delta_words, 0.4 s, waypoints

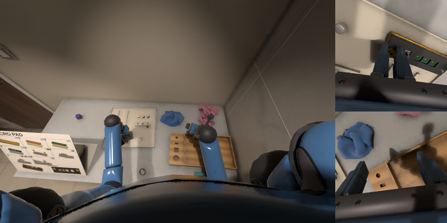R 163 678 310, 2 87 50, 92 18 -34, 94. L -281 797 305, 0 100 0, -97 0 -24, 14. Base. Camera 840, 0 84 54, 100 0 0

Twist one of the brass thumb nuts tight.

R tipaway 0 L right 0 cw 51 close 5 B500500500
